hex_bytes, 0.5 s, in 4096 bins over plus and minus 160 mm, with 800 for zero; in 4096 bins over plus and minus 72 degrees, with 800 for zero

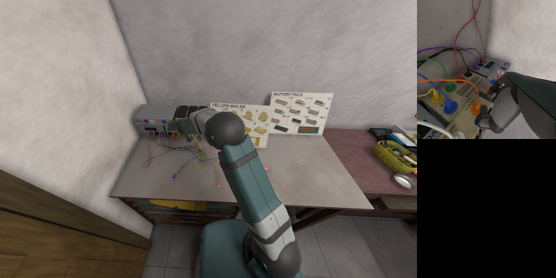R -187 591 673, 17 53 83, -98 14 11, 12, tips 18 28 106, 17 67 108, 6 44 74. Base. Camera 757, 0 74 68, 100 0 0

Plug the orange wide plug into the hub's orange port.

8D373E7388679C28D5C547F779B8027F38507F2800800800800800800
